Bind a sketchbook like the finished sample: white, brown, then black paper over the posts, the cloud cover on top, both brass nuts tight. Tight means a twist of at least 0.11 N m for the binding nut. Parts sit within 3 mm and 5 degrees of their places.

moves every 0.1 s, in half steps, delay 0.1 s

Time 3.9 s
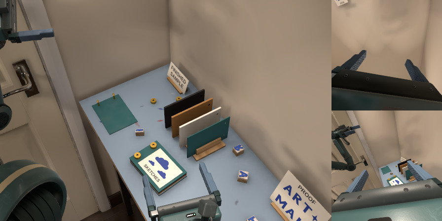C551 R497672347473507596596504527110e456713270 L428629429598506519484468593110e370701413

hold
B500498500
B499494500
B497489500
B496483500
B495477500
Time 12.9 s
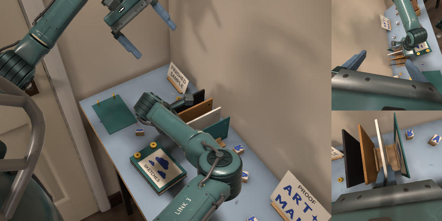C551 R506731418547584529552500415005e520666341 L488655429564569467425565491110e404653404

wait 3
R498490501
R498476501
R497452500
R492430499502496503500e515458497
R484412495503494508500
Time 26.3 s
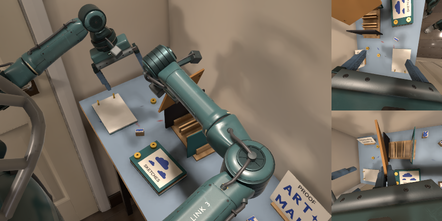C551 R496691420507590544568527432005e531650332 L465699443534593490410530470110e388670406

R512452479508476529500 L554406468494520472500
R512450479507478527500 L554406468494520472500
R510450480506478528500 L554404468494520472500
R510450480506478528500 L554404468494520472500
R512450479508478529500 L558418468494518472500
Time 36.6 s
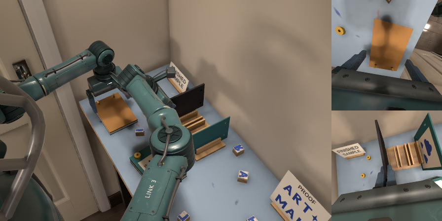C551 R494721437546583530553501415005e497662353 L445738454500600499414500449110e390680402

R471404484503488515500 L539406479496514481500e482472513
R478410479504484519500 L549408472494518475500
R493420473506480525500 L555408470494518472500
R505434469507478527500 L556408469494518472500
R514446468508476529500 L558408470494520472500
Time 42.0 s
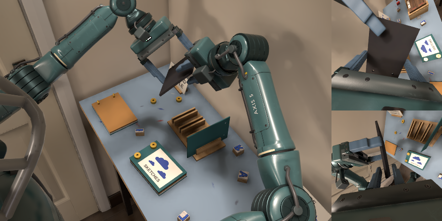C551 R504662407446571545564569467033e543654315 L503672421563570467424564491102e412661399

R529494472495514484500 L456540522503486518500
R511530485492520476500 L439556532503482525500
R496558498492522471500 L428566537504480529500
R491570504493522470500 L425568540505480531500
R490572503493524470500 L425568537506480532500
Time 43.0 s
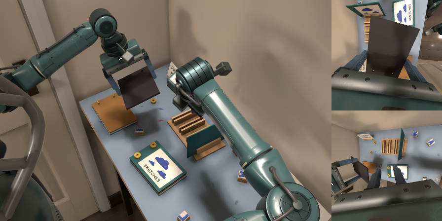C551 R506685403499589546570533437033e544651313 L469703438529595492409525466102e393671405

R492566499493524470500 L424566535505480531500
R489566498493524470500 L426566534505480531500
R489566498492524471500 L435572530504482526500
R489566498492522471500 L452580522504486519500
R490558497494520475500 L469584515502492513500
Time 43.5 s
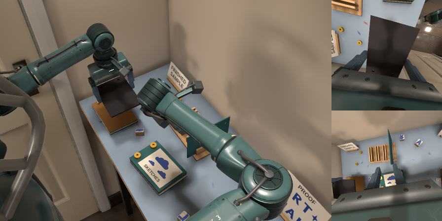C551 R503703403532587536560511421033e537653325 L451721447505600499413503451102e387675405

R493546497495516479500 L486584505502496506500
R496530498496512488500 L496572501
R497514500498506494500 L500558500e505514494
L500536500500500500500
L502514499
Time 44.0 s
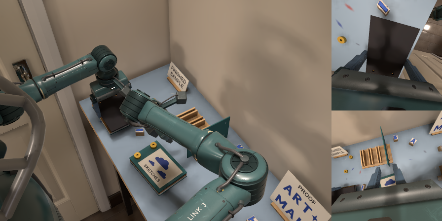C551 R502712402547583529552501415033e530657334 L448740448500600500414500448102e388682402

L502502499
hold
hold
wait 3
R507512503500500500497 L492500513
R516526508500500500490 L484500526
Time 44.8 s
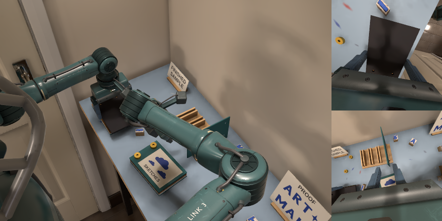C551 R502712402547583530552501415033e529657334 L448741448500600500414500448102e388682402

R527546513 L484500529
R532558516500500500496 L488500521
R533558518 L492502513
R529550516500500500497 L496506505
R525542514 L498508501
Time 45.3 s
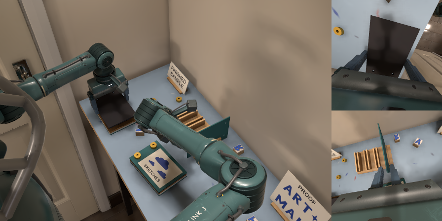C551 R509724406547583529552501415016e530663333 L444742454500600500414500448102e390680403

R521536512 L500510500
R510520507 L501508502
R502508503
L498502501
L497502500
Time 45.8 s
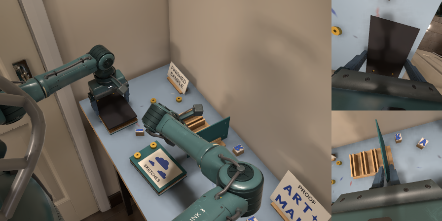C551 R512730409547583529552501415016e529666333 L444744454500600500414500448102e391680402

L499504498
L503504498
L502504499
L500504500
L500508500
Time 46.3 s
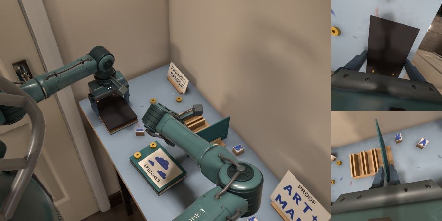C551 R512730409547583529552501415016e529666333 L444745454500600500414500448102e391681402

L500510500
L500508500
hold
hold
R500500500500500500484 L500500500498500501510
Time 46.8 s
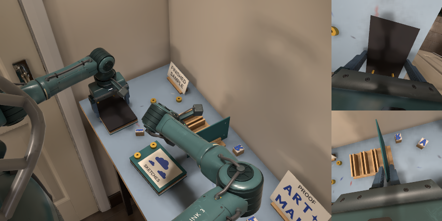C551 R512730409547583529552501415016e529666333 L444746454500600500414500448102e391681402

hold
hold
hold
R500500500
hold
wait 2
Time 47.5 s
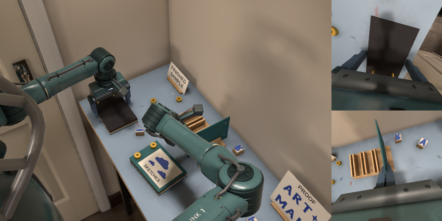C551 R512730408547583529552501415002e529666333 L444746454500600499414500448110e392681402

R500492500 L500490500
R500476500 L500472500
R497452500501498502500e509470499 L502448499500500497500
R490430497502496503500 L505426496
R483412493503494508500 L514412492500504493500
R472404488504490512500 L533406484497512485500
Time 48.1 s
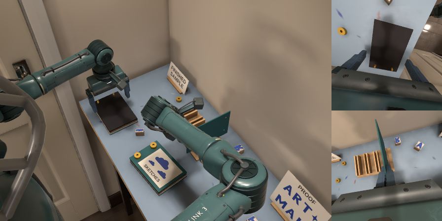C551 R512721408546584530553501415002e531661332 L445736453501600500414501448110e388679403

R471406487505486516500 L545408477495516476500
R474414492506480522500 L554408473496518474500
R483428497504478526500 L556410469494520472500
R490442503506478528500 L558410468494520472500
R492450506507478530500 L556410469494520472500
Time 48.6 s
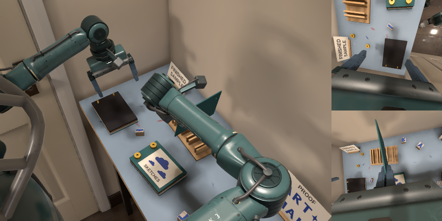C551 R505698406526588539563515424002e537652325 L456712447520598495410517460110e387673406

R495452506508478529500 L556410469494520472500
R497452507507478527500 L556408469494520472500e520468503
R497452507507478527500 L556408469494520472500
R496452505507476530500 L556408469494520472500
R496452505507476530500 L555408467494520472500
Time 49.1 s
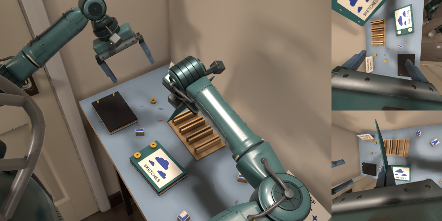C551 R504685407495588546571536439002e542652317 L471688439542589485411538476110e392666406

R498452504508478529500 L555408467494520472500
R496450505507478527500 L555408467494518472500
R495448504507478527500 L558420468496518474500
R495448504508478529500 L563444464495516476500
R497454502507480527500 L560478466495512484500
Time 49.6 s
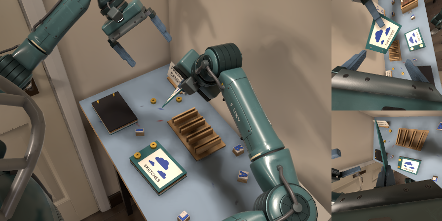C551 R503672408463580547569558457002e544653314 L486664431559576472420558488110e401657404

R498464501504484519500 L547510476
R498478501504490512500 L526520488500500497500
L509514496
hold
hold
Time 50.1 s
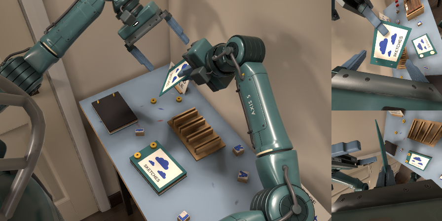C551 R502664409445571545564570468002e543654315 L496664425563570467424564491110e407657402

R500500500
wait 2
L508510494
L517520490
L525530484
L527532483
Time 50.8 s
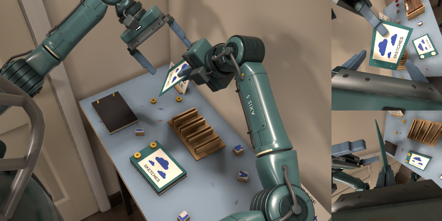C551 R502664409446571545564570468002e543654315 L498666424563570467424564491110e408658401

L524528485
L519520491
hold
L503504498
hold
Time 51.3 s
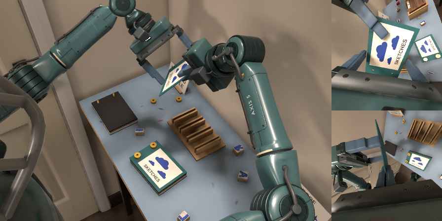C551 R502664409446571545564570468002e543654315 L503672421563570467424564491110e411661399

L500500500500500500490
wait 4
L500500500500500500495
hold
hold
R500500500500500500524
hold
hold
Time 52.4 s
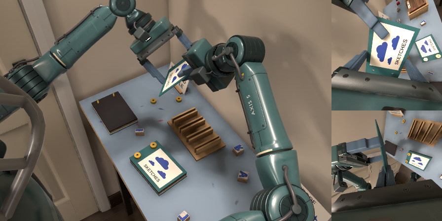C551 R502664409445571545564570468003e543654316 L503672421563570467424564491104e411661399

hold
hold
hold
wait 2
R506492495500500500503
R517478485
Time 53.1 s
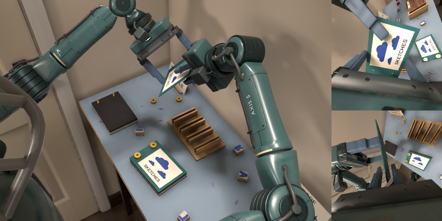C551 R502664409445571545564570468026e543654316 L503672421563570467424564491104e411661399

R533468474498502497505 L491508504502498503500
R550468464497506492500 L477522512503494510500
R559490462497512485500 L456542522503488518500
R555528470495518476500 L439556532504482526500
R547556480493522473500e515494462 L430566536505478531500e451522518
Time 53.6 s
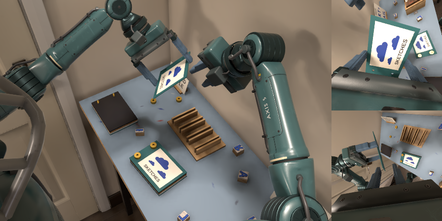C551 R513659401454576547567564462033e546651309 L497678424558576473419557488104e408664401

R544568483492522471500 L427570539505478531500e451516518
R544568483492524471500 L425570537505480531500e454520511
R544568483493524470500 L425568537505480531500
R546568481493524470500 L425568537505478531500
R545566480492524471500 L425566537505478531500
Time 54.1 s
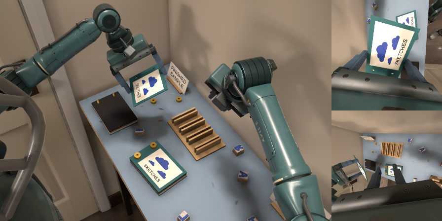C551 R525677396486587548571543444033e549651300 L477696434539591486410534473104e396669404

R543566481492524471500 L425566537505478531500
R543566481493522470500 L424566535505478531500
R545564480492522469500 L424568535505478531500
R545564480492524471500 L426568534507480530500
R543564481492524471500 L435574530507482527500
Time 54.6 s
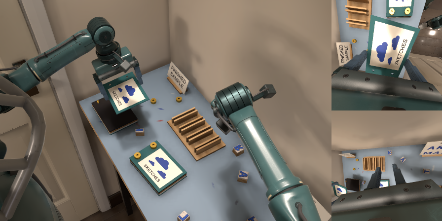C551 R537694391519589541566520427033e550654297 L457714443514599496411511456104e389673405

R544564478493524470500 L450580524504486522500
R537556480493520473500 L471582514502492513500
R531544485495516479500 L486584505
R520528490497512485500 L496574501501498502500
R508512494 L500558500
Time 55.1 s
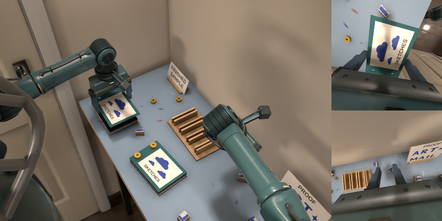C551 R547708387545584531554502416033e549658299 L448735448500600500414500448104e387679403

L503536500
R500500500 L500516500
L500504500
hold
hold
hold
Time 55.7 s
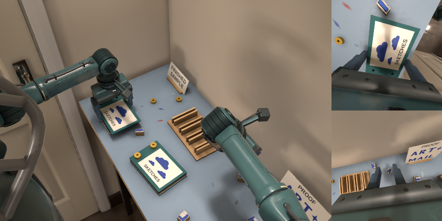C551 R547709386547583530552501415033e549659300 L448742448500600500415500448104e389682402

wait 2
L492498513
L484498526
L483498527
L488498521
L492500513
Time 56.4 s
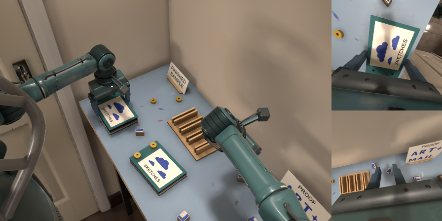C551 R547709386547583530552501415033e549659300 L445742452500600500415500448104e389681402

L497504507
L498508501
L500510500
L500512500
L500512500
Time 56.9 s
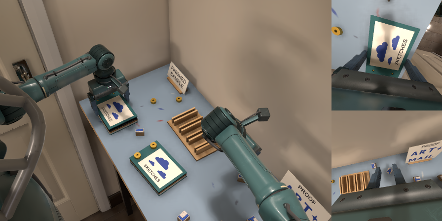C551 R547709386547583530552501415033e549659300 L445743454500600500415500448104e390681402

hold
hold
hold
L503500493499510498500
L502500486499520498500
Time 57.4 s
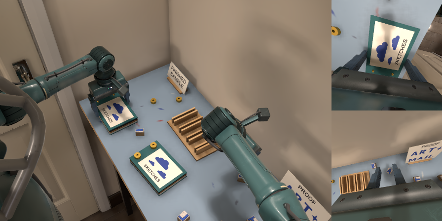C551 R547709386547583530552501415033e549659300 L444744454500600500414500448104e391681402

L501500482500526500500
L501500482500526500500
L505498479500526500500
L506500474500522500500
L508500470500512500500e483504500
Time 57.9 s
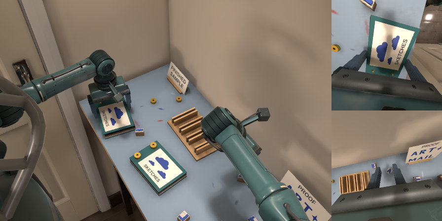C551 R547709386547583530552501415033e549659300 L445744448501600500405501469104e387683402

L509500464
L512498462
L510500466
L506500478
L503500493500502500510
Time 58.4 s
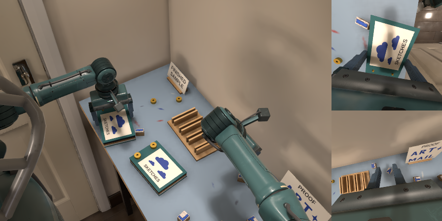C551 R547709386547583530552501415033e549659300 L448744440501600500404501472104e383685401

L500500500
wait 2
L500498500
L500482500
L502462499500498500494
L509442491500496497500
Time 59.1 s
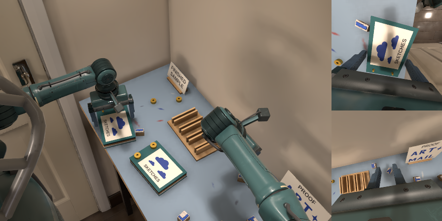C551 R547709386547583530552501415033e549659300 L448743439501600500404501473110e383685402

L518432477504496495485
L533444454507492490500
L549462432509488486482
L558476420510484483500
L561478421511484482481
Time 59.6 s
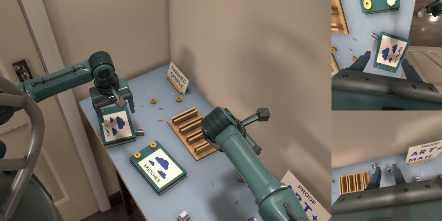C551 R547709386547583530552501415033e549659300 L454729430508600505406509467083e380684402

L561478421511484482500
L558478420511484482481
L558478420511484482500
L558478420511484482480
L560476419511486482500
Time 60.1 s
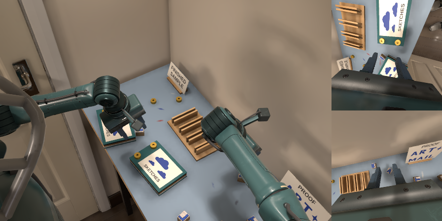C551 R547709386547583530552501415033e549659300 L470723409522596518415528456049e385690399

L560476419511486482481
L558478420510484483500
L557476422510484483482
L558476420511484482500
L555476423511484482487
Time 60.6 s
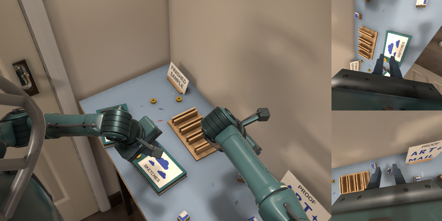C551 R547709386547583530552501415033e549659300 L485717388534589531428546448013e399693392

L546480437509488486500
L534486455507492490500
L518492477
hold
L500500500500500500500
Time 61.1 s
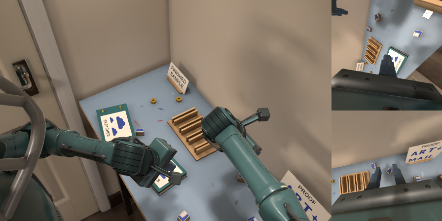C551 R547709386547583530552501415033e549659300 L496712373540582541439557446000e412693384

hold
B500500501
B502501507
B504501519
B507502534
B510503548
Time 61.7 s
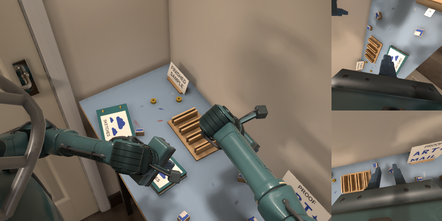C551 R545709390546583531554501416033e549659304 L494712376539582542440557444000e410693385

B513504559
B515504568
B516504573
B516504576
B516505576
